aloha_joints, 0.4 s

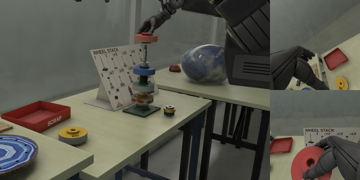R joints 58 94 -50 107 99 -56 60, 486 -403 1091, 15 65 -75, 84 -48 -24, 69, tips 12 1 105, 18 80 106, 3 84 105, -11 80 102, -23 76 91. L joints 136 3 -117 73 -72 68 -115, 566 -52 1225, 0 0 -100, -100 0 0, 81, tips 13 10 103, 18 -89 104, 3 -90 105, -11 -90 102, -24 -88 86. Torso joints 726. Base. Camera 112 876 1207, 29 -92 -27, -95 -31 5
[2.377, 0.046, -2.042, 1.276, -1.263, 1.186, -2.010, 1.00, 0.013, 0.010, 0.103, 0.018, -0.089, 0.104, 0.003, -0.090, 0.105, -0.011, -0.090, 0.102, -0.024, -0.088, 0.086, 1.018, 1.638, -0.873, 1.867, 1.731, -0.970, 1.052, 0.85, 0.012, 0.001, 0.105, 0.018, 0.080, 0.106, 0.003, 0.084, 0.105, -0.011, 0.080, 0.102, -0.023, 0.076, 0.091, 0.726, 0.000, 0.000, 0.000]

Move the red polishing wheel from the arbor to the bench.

[2.378, 0.047, -2.042, 1.278, -1.263, 1.185, -2.009, 1.00, 0.013, 0.010, 0.103, 0.018, -0.089, 0.104, 0.003, -0.090, 0.105, -0.011, -0.090, 0.102, -0.024, -0.088, 0.086, 1.026, 1.620, -0.858, 1.880, 1.716, -0.992, 1.077, 0.67, 0.015, 0.031, 0.103, 0.018, 0.064, 0.107, 0.003, 0.072, 0.105, -0.010, 0.075, 0.102, -0.024, 0.079, 0.090, 0.726, 0.000, 0.000, 0.000]
